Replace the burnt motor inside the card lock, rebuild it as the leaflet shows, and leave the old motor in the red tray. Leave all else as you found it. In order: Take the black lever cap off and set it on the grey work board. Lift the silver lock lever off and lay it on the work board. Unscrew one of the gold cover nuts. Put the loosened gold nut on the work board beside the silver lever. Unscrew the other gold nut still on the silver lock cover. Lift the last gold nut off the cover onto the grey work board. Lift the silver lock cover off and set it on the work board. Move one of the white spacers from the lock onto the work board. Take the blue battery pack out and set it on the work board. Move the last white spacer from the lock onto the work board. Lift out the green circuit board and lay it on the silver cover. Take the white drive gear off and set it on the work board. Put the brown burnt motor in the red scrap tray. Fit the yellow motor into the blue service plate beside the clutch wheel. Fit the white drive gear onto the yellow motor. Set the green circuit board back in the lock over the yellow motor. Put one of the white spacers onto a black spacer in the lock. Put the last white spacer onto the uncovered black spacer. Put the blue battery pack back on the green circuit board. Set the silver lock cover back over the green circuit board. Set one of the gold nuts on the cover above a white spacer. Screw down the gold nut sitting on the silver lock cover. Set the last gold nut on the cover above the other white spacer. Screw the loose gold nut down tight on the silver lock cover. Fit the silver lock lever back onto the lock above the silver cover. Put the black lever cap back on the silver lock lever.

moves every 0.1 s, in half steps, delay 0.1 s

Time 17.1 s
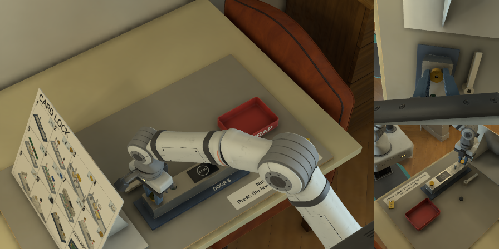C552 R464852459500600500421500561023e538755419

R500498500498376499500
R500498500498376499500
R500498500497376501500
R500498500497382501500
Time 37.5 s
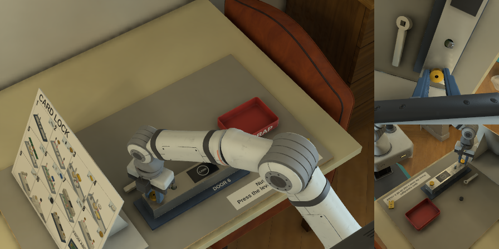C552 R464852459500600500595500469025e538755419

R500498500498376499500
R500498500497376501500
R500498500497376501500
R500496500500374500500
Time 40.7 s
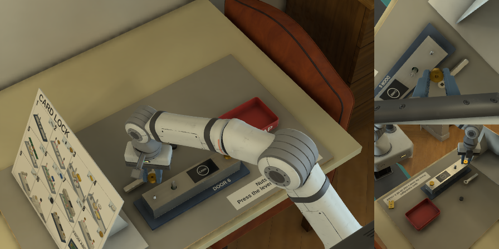C552 R463844470500600500406500535025e538757423

R495516542501616498500
R495516542503618499500
R496516540503618499500
R496516540502618501500
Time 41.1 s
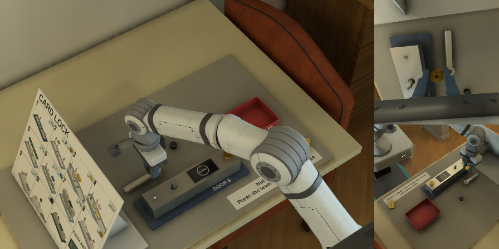C552 R461848479500600500464500593025e535761428

R495514542502618501500
R495516542502618501500
R496516540502618501500
R496516540502618501500
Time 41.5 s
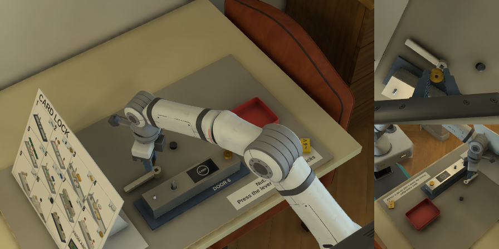C552 R460851487500600501546499589025e532766434

R496516540500618500500
R495516542500616500500
R496522540502610501500
R496530533503598499500
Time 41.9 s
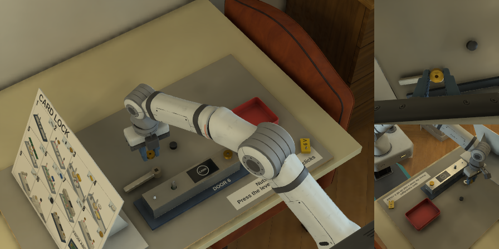C552 R459854495500600500594500535025e530771438

R498548522502568501500
R500562512500536500500
R500552504500514500500
R500530500
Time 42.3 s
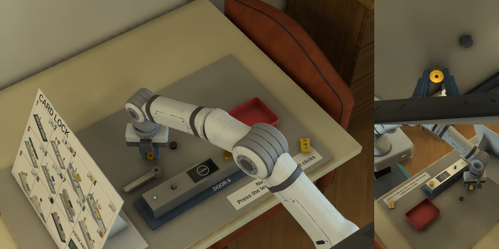C552 R459866499501600500600499493025e527778443

R501510498
hold
hold
R500502500500500500515
R500500500
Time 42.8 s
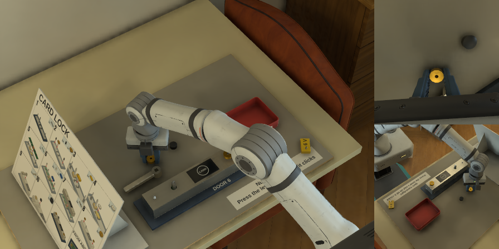C552 R459867499500600501600500492025e527778443

hold
hold
hold
hold
hold
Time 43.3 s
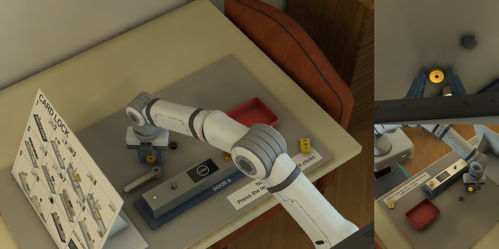C552 R459867499500600501600500492040e527778443

R501480498500502500500
R506462499500506500500
R525444497500526500500
R549442493500552500500
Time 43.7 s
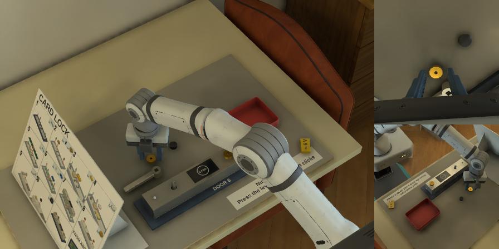C552 R461861499500600501599500485040e529774442

R576450489500582500500
R594462486500602500500
R603472487500610500500
R604472485500612500500
